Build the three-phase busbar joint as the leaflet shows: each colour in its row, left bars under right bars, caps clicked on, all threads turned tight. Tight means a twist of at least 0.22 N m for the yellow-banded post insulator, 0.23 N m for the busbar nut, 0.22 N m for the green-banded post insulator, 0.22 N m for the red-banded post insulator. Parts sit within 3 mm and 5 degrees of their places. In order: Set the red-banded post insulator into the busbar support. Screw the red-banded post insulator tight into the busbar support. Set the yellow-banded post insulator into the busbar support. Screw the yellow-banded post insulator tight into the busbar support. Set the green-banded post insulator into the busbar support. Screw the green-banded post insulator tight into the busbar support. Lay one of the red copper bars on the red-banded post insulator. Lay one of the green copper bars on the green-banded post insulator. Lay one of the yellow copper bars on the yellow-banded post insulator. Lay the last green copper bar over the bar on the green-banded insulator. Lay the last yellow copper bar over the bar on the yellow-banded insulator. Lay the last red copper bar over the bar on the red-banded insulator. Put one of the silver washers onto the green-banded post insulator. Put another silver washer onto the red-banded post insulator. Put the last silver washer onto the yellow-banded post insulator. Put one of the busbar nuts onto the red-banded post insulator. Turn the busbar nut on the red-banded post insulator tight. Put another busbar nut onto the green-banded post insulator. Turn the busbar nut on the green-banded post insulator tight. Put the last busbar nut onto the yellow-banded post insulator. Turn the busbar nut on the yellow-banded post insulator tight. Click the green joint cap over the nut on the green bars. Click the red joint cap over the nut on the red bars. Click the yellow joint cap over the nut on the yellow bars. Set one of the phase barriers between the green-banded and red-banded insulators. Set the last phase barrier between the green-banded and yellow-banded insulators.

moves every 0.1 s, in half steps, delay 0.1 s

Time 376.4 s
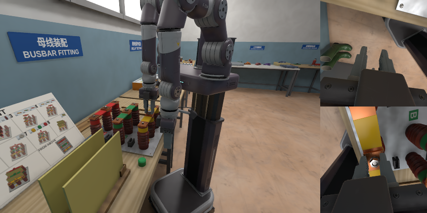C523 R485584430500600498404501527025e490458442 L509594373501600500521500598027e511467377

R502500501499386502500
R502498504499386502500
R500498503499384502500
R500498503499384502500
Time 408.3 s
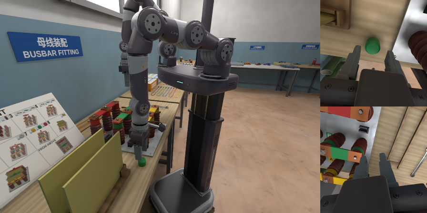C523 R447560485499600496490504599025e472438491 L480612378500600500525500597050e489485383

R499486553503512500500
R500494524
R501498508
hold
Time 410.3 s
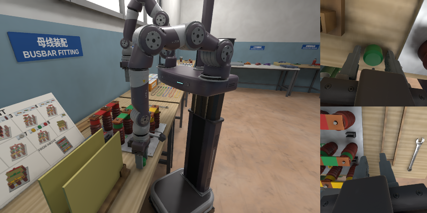C523 R446557498499600498504502600025e475436498 L481623378500600500525500597050e489496383

L502498501500500500478
hold
hold
hold
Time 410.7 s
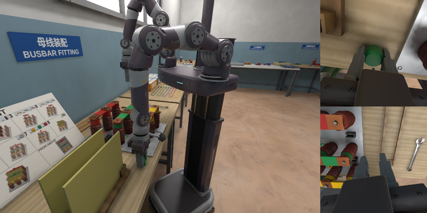C523 R446557498499600498504502600025e475436498 L481623378500600500525500597034e489496383

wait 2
L503476500500500500490
L502446501
L499412504
L497384508500500500500
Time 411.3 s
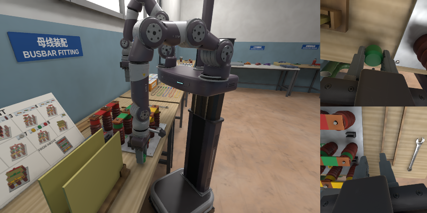C523 R446557498499600498503502600025e475436498 L481615378500600500525500597034e490491383

L492368514
L485366521
L473376535
L459396550
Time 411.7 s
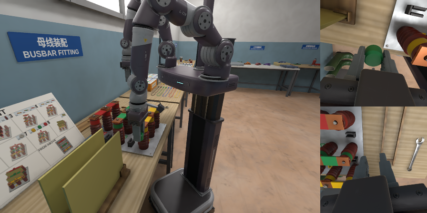C523 R446557498499600498504502600025e475436498 L478588381499600499525501597034e497466389

L444430563
L435464576503500500500
L428486596
L431496616
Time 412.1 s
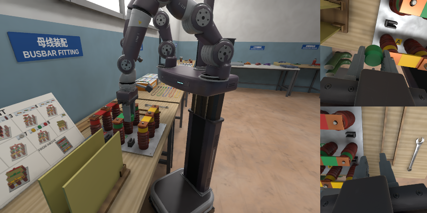C523 R446557498499600498503502600025e475436498 L465575395500600500525500597034e499456402

L448498630
L466498636
L483502633
L494508621
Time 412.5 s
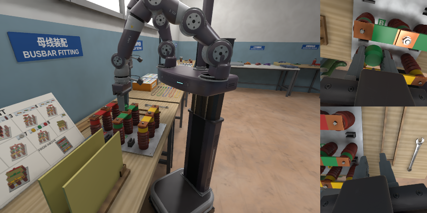C523 R446557498499600498503502600025e475436498 L454575419500600499525501597034e495460419

L498514588
L501518553
L501514523
hold
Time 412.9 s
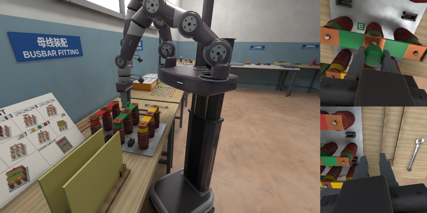C523 R446557498499600498503502600025e475436498 L453578439500600500525500597034e494464430

L504500501
L504498501
L504500501
L502510497
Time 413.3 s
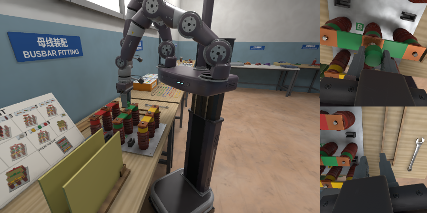C523 R446557498499600498504502600025e475436498 L453579439500600500525500597034e493464431

L502520494
L502522494
L502520497
L503518500
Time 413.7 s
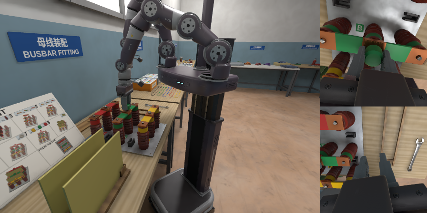C523 R446557498499600498504502600025e475436498 L453583438500600500525500597034e492467431

L503516500
L504516501
L504522501
hold
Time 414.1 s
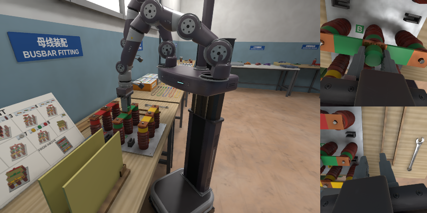C523 R447557498499600498503502600025e475436498 L453585438499600500525501597034e491469431

hold
hold
R500498500
L504518501
